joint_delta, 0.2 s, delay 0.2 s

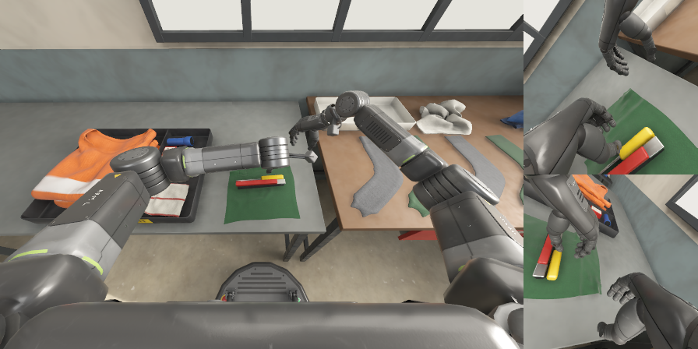R joints 64 36 -56 78 82 -67 -32, 570 -154 78, 0 0 -100, 47 88 0, 48, tips 15 15 124, 21 78 126, 4 78 125, -13 79 121, -28 81 109. L joints 70 12 -84 100 29 -96 80, 478 -24 62, 3 11 -99, -100 1 -3, 24, tips 15 -27 125, 21 -67 126, 3 -66 125, -12 -67 122, -28 -69 109. Torso joints 280. Base. Head 0 52. Camera 92 -1 560, 57 0 -82, 0 -100 0

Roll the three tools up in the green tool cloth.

R502493501489510493478487t501511499i499494499m500497499r500498500l500498500 L502535506521511546461518t500510500i500491500m500490500r500490500l500490500 B500500500
